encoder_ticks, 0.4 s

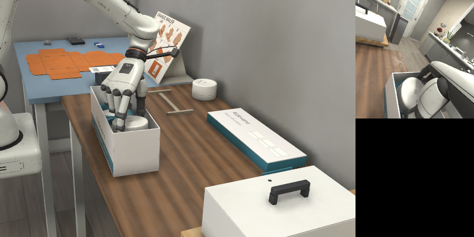R joints -2 13 115 -59 100 118, 446 -115 128, 0 -8 -100, -71 -70 6, 67, tips 21 6 177, 22 127 178, 9 63 89, -14 60 80, -31 60 73. Torso joints 472. Base. Camera 119 -1203 655, 37 84 -41, 92 -38 5
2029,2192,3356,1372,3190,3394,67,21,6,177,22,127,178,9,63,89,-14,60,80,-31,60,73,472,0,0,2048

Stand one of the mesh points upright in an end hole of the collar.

2058,2187,3356,1412,3162,3358,52,22,32,176,23,101,177,9,62,90,-14,60,80,-30,59,73,473,0,0,2048
